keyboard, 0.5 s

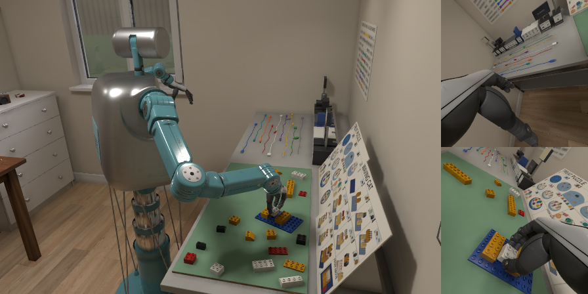R 180 717 1093, -9 99 9, 69 0 72, 26, tips 14 24 124, 24 64 126, 7 66 125. L -238 505 1859, 0 100 0, -90 0 -43, 96, tips 15 12 123, 21 -106 124, 4 -106 125. Base. Camera 781, -1 39 92, 100 3 0

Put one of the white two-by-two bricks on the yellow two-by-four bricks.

R> d1 f8 s1 x15
